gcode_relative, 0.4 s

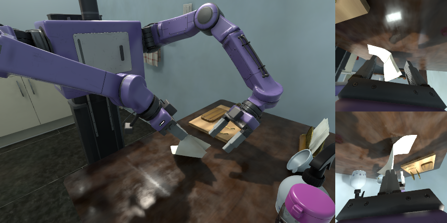R 469 41 125, 28 60 -74, -90 43 1, 1. L 533 165 72, -31 -64 -71, 90 -44 0, 78. Base. Camera 757 -278 419, -66 60 -45, 68 73 -1

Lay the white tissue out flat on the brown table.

T1 G91 G1 X0.0 Y0.0 Z0.0 A0.0 B0.0 C0.0 S0.1
T2 G91 G1 X-7.0 Y-2.3 Z-6.3 A-0.5 B0.1 C7.1 S39.2
